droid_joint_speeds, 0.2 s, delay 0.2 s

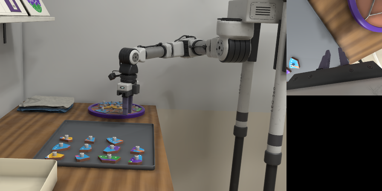R joints 82 86 -97 124 82 -87 71, 614 -133 808, 0 -1 -100, -47 -88 1, 26. Torso joints 606. Base. Camera 730 1363 1184, -12 -97 -20, -99 11 4

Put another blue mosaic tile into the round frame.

[-0.79, -0.03, 0.02, -0.17, 0.00, -0.02, 0.04, 0.76, -0.003, 0.000, 0.000, 0.00]
